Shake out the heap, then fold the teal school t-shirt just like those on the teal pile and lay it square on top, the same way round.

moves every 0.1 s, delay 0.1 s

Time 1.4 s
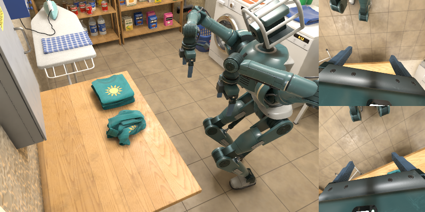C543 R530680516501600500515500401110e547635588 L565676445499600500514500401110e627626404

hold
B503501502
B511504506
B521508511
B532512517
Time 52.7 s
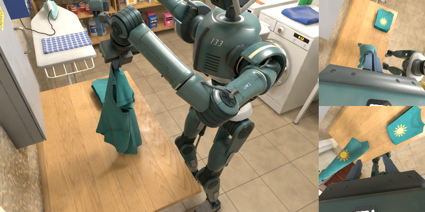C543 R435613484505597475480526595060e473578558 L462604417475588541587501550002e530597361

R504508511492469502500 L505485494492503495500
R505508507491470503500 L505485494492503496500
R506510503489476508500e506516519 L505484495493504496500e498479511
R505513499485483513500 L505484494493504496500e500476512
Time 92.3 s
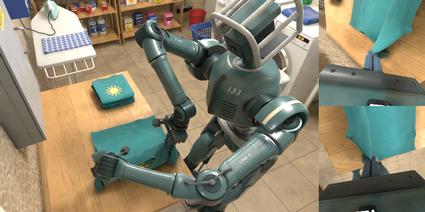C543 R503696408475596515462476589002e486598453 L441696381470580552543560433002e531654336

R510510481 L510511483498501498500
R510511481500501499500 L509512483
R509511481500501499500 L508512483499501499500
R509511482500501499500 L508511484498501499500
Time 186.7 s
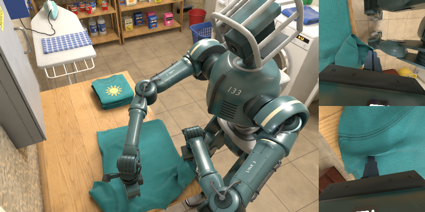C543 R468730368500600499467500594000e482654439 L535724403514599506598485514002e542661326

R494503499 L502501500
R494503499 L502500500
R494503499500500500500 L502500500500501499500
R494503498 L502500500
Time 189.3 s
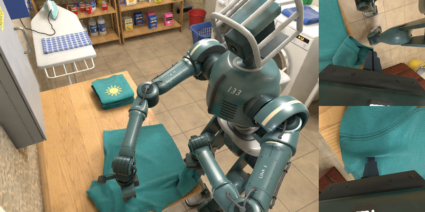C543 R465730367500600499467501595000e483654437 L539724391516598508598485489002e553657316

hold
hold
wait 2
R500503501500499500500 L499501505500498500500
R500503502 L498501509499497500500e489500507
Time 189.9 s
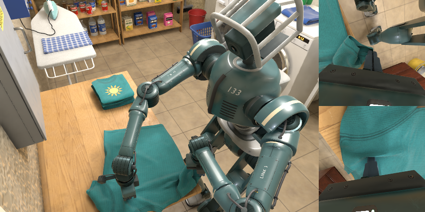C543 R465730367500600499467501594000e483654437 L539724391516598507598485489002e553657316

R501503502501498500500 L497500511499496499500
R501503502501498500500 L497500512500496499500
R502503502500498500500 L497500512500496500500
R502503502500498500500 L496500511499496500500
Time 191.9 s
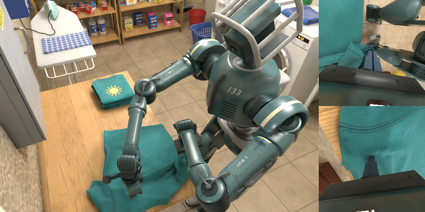C543 R469730369500600499455500589000e480653441 L528725415516598507595483525002e534664337

R503503503500498500500 L493501510499494500500
R503503502501498500500 L492501509499494500500
R503503502 L492501509499494500500
R503503502500498499500 L492501509499494499500
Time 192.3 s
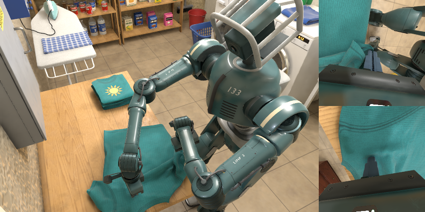C543 R470730370500600500453500588000e480653441 L525725419516599507592483534002e531665341

R503503503500498500500 L492501509499494499500
R503503503501498500500 L491501508499495500500
L495501505500497500500
hold
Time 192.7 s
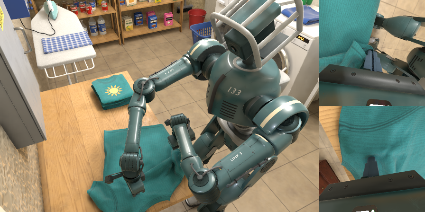C543 R470730371499600500451500587000e479653442 L522726422516598507590483541002e529666344

hold
hold
L499500500
L499500500500500500522
hold
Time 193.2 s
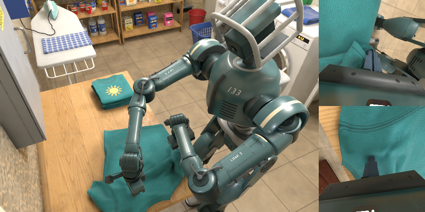C543 R470730371499600500451500587000e479653442 L522726422516598508590482541007e529666344

hold
hold
hold
hold
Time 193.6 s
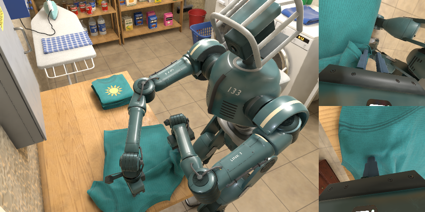C543 R470730371499600500451500587000e479653442 L522726422516598508590482541024e529666344

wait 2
L501498500
L501494500
L502487500
L503482501
L504480501
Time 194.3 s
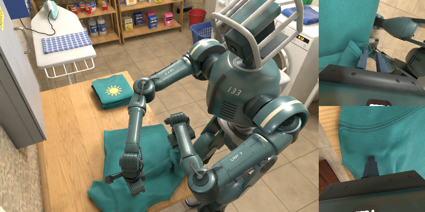C543 R470730371500600500451500587000e479653442 L522722422516598508590482541024e529664344

L503481501
L502484498
L501488496499500500500
L501491492499500501503
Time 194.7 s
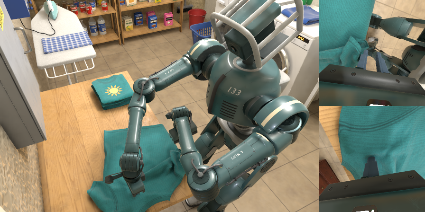C543 R470730371500600500451500587000e479653442 L524714422516598508590482541024e528660343

L500492488
L501492484500500501500
L501493481
L501495478499500501500
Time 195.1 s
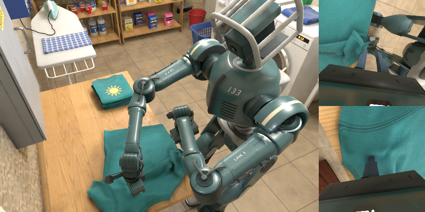C543 R470730371499600500451500587000e479653442 L524711417514599507590484541027e530658339

L500497475
L499498480
L500499490500500500500
L500500498
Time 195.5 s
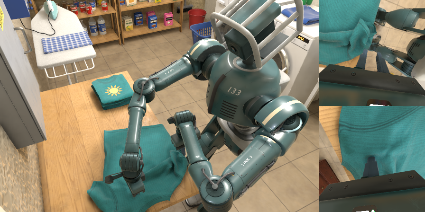C543 R470730371499600500451500587000e479653442 L524709408513599506590485541027e536656331

hold
hold
hold
L493505507499500503500
L487509514498500505500
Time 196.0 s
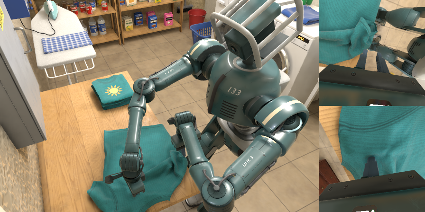C543 R470730371499600500451500587000e479653442 L524710408513599506590486541027e535656332

L486511516497500506500
L487512513497500506500
L490512509498500506500
L493513506498500505500
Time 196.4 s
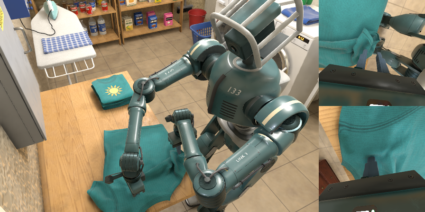C543 R470730371500600500451500587000e479653442 L519714413505600502591495542027e530657338

L497513503
L500514501
L500515499500500501500
L500516499
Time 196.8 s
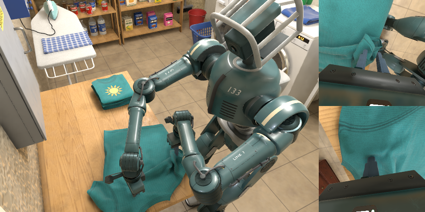C543 R470730371499600500451500587000e479653442 L517720415501600500591499542027e530660340

L500517500
L500516500
L500510500
L500504500500500500497
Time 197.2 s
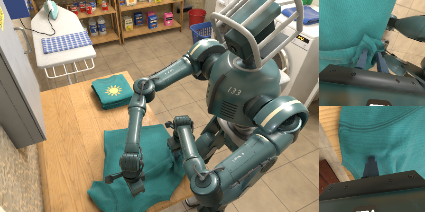C543 R470730371499600500451500587000e479653442 L517726415500600500591500542027e530663341

L500503500500500499496
hold
L501503500500500499503
hold
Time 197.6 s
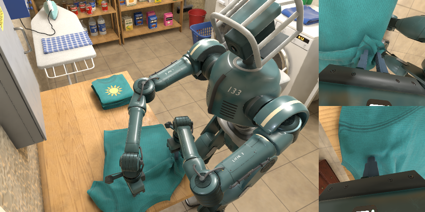C543 R470730371499600500451500587000e479653442 L517727415500600500591500542023e530663341

hold
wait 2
L500503500501500499490
L500503500501500499490
L500503500500500500490
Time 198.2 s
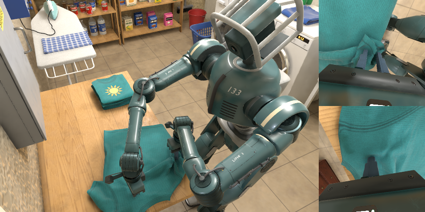C543 R470730371499600500451500587000e479653442 L517727415500600500591500542022e530663341

L501503500500500499491
L502503500500500499492
hold
L502503500500500499495
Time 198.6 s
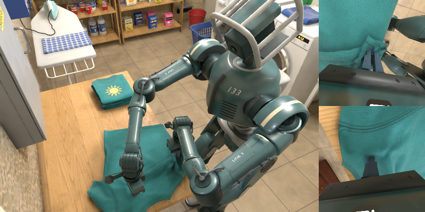C543 R470730371500600500451500587000e479653442 L516727415499600500591501542007e530663341

hold
hold
hold
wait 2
L504497499502505500500
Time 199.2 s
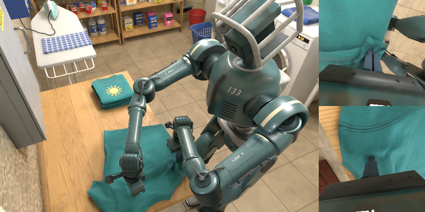C543 R470730371500600500451500587000e479653442 L517727415500600500591500542002e530663341

L507491497503509501500
L507488496503511502500
L507488497503511502500
L508490497503510502500
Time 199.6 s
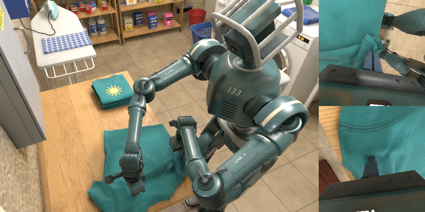C543 R470730371500600500451500587000e479653442 L519723414498600503595501530002e532661338

L508491496503510502500
L508493496503511501500
L508496496503511501500e506493489
L508498496504511503500
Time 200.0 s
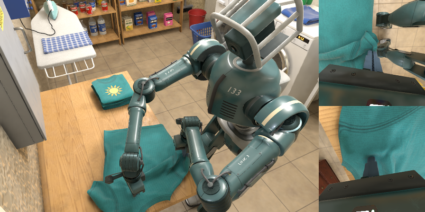C543 R470730371500600500451500587000e479653442 L523720412496600509599503513002e535658332

L509499495504511504500
L510500495503511504500
L509501495503512504500
L509501495504512504500
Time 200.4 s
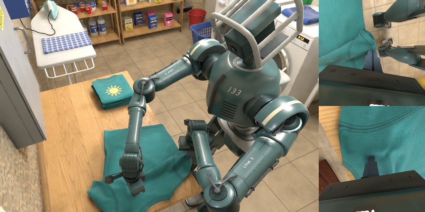C543 R470730371500600500451500587000e479653442 L527719410492599514600508499002e538657329

L510501494504511504500
L511501494503511504500
L511502494503512504500
L511503493503512504500
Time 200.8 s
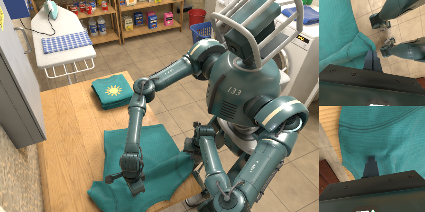C543 R470730371500600500451500587000e479653442 L531720407489597521597515480002e545657322

L511504493504511504500
L511505493504511504500
L511505494503511504500
L507504496502507502500
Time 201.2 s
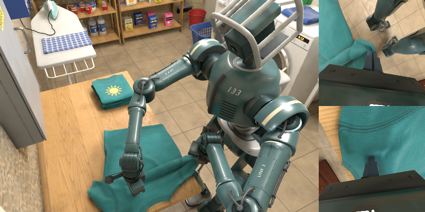C543 R470730371500600500451500587000e479653442 L536722405487595528591522465002e553657316

hold
L500500500
hold
hold
hold
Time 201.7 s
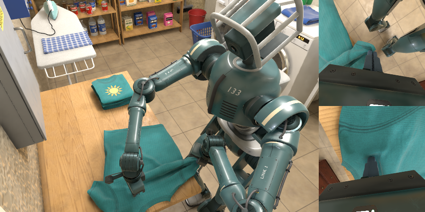C543 R470730371500600500451500587000e479653442 L537722404488595528590523464002e555657315

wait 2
R500491502500496500500
R499479504500493500500
R498476505500492500500
R497481507500491500500
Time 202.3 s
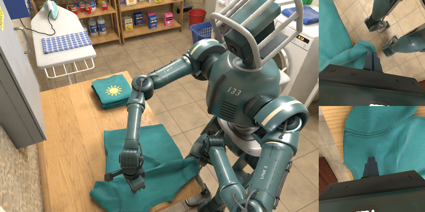C543 R470723372500600500444500583000e477649445 L537722404488595529590523464002e555657315

R495489511500489500500
R492495516500487500500
R489499523500485500500
R485499529500484500500
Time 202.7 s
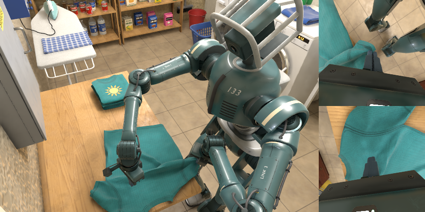C543 R467720379500600500429500571000e473647452 L537722404488595529590523464002e555657315

R481499536500485500500
R479499541500485500500
R477500546501485500500
R476500548501485500500
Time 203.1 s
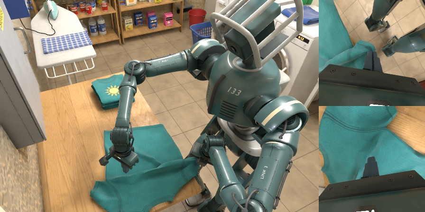C543 R458720396500600500415500553000e468645468 L537722404488595529590523464002e555657315

R475499550500485500500
R474499551500485500500e497493546
R474499551500485500500
R475500549501485500500
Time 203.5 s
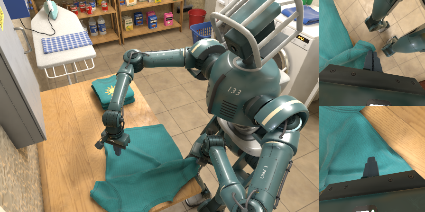C543 R449720415500600499407500536000e466644483 L537722404488595529590523464002e555657315

R476501548501485500500
R477500546501485500500
R480499541500485500500
R483500536500484500500
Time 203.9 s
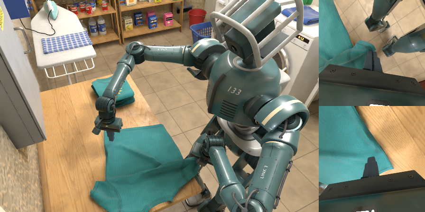C543 R438720436500600500401500512000e468643502 L537722404488595529590523464002e555656315

R486500529500484500500
R489501523501486500500
R491507517501489500500
R493514514500493500500
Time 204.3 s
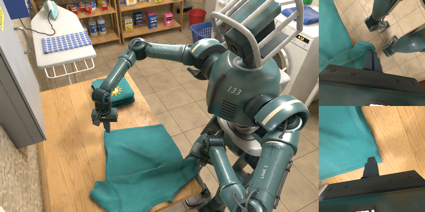C543 R433720446500600500400500493000e470643507 L537722404488595528590523464002e555656315

R495518510500495500500
R497519507500496500500
R499516503
R500512501
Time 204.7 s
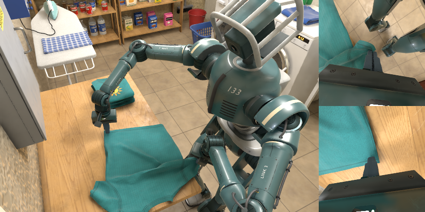C543 R431728450501600500401501485000e470646508 L537722404488595528590523464002e555656315

R500508500
R499505499
R500503499
hold
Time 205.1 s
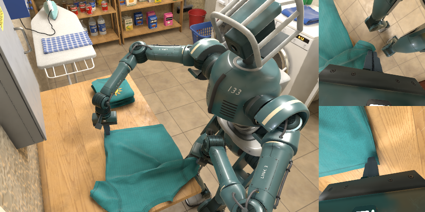C543 R431730450500600500401500485000e470647508 L537722404488595528590523464002e555656315

hold
R495502499500498500500
R491502498500496500500
R489502497500495500500
R488502497500495500500
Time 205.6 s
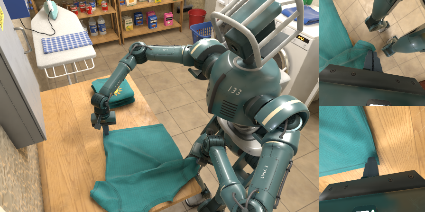C543 R429730449500600500402500482000e470648506 L537722404488595528590523464002e555657315

R488502497500495500500 L500500500
R488502497500495500500
R488502498500495500500
R488502498500495500500
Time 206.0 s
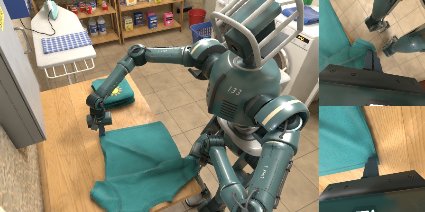C543 R424730448500600500403500475000e469649502 L537722404488595528590523464002e555657315

R488502498500496500500
R488502497500496500500
R488502497500495500500
R488502497500495500500
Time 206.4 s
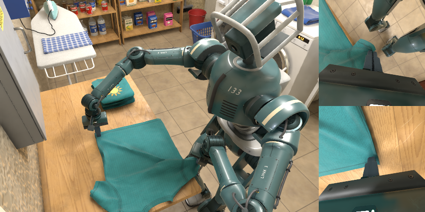C543 R419730447500600500405500469000e468649498 L537722404488595528590523464002e555657315

R488502497500495500500
R488502497500495500500
R488502498500495500500
R489502498500496500500
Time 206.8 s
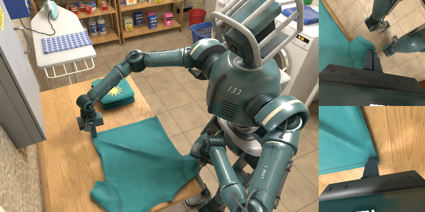C543 R414730446501600500408500461000e467651492 L537722404488595528590523464002e555657315

R493502499500497501500
hold
R499502500
hold
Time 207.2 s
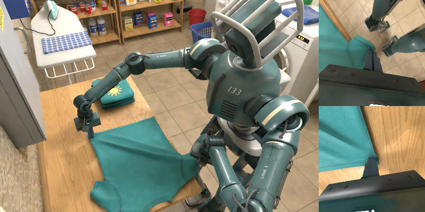C543 R411730445500600500409500458000e467651490 L537722404488595528590523464002e555657315

R500501500
R501492501
R503483501
R505481501
R507485502500500500510
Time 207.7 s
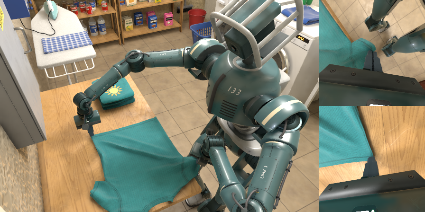C543 R412726445500600500409500458000e467649492 L537722404488595529590523464002e555657315

R509492503501500499506
R510496503501500498507
R512498503e500493508
R514499504500500498505e502494512
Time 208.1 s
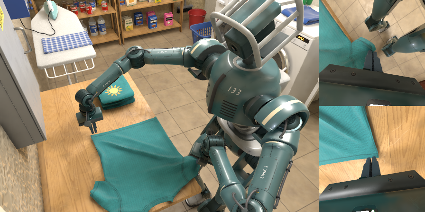C543 R416722447501600501409501458006e467647496 L537722404488595528590523464002e555657315

R515500506
R516500506501500498504
R518500506
R520499507501500499503
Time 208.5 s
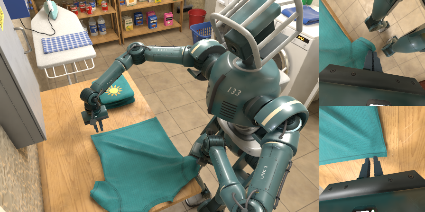C543 R424722449504600502409504458012e468645503 L537722404488595528590523464002e555657315

R522499508501500499500
R523499509501500498500
R525500509
R526500510500500498505
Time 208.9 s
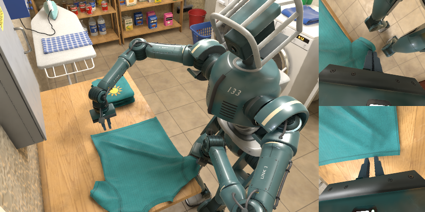C543 R432722453505600503409506458015e470644509 L537722404488595529590523464002e555657315

R528500511500500498500
R530500512501500498503
R531500512
R533500513501500498503e510497519
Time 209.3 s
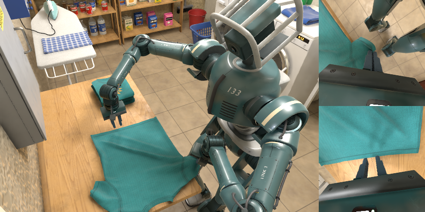C543 R446722458507600503409508458023e475643520 L537722404488595529590523464002e555657315

R535500513e511495520
R536500514501500498503
R537501515
R539501516501500498500
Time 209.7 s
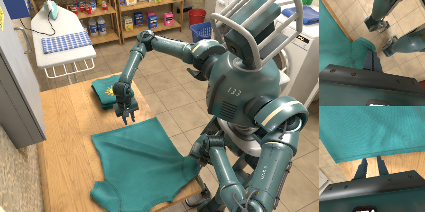C543 R462722464509599504410510458029e480642529 L537722404488595529590523464002e555657315

R541501516
R543500517501500498505
R544500517
R542501516501500498500
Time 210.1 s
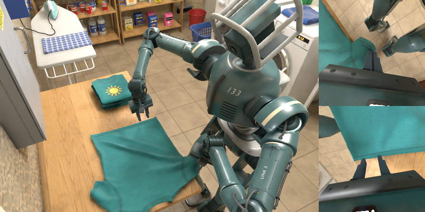C543 R480722471512599505410513458034e488643538 L537722404488595529590523464002e555657315

R526501510
R509500504
hold
R500500500
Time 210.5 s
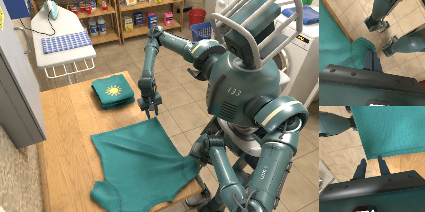C543 R487722474513599506410514458034e491643541 L537722404488595528590523464002e555657315

hold
hold
R503505501499500502500
R506510501498500505500
R507512501497500506500
